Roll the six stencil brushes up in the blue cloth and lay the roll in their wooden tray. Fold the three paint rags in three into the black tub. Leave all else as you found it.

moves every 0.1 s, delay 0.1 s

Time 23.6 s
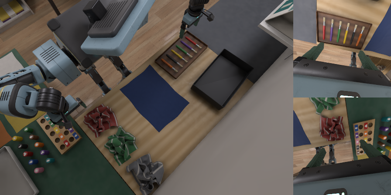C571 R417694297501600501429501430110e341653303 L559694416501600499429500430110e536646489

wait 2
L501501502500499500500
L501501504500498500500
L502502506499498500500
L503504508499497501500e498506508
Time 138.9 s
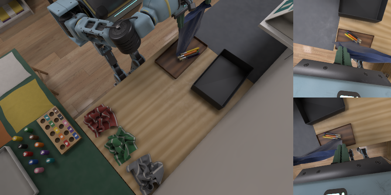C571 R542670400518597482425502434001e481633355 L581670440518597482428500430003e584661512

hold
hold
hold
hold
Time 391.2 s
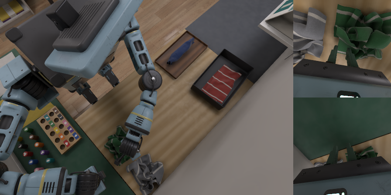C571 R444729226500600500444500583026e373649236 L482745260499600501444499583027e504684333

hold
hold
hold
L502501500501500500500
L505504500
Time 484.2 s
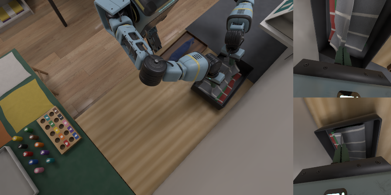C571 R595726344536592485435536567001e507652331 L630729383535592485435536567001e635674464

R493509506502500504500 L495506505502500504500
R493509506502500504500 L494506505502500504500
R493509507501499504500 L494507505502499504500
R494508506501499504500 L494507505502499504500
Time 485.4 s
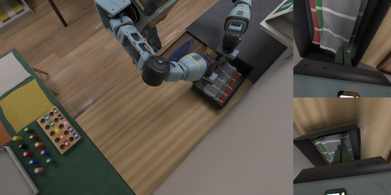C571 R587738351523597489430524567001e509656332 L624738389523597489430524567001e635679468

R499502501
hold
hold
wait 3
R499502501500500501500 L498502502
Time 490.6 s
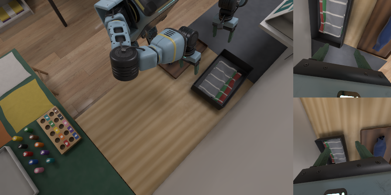C571 R555701358523595479430531564080e482631327 L608701408523595479430531564080e640664480

hold
hold
hold
hold
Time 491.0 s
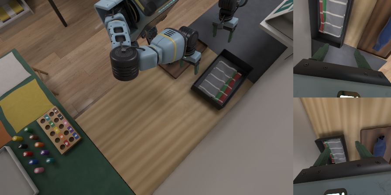C571 R555701358523595479430531564080e482631327 L608701408523595479430531564080e640664480

hold
hold
hold
hold
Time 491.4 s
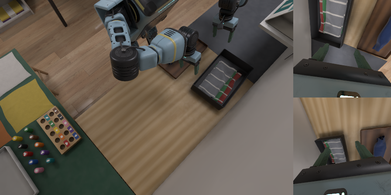C571 R555701358523595479430531564080e482631327 L608701408523595479430531564080e640664480

done
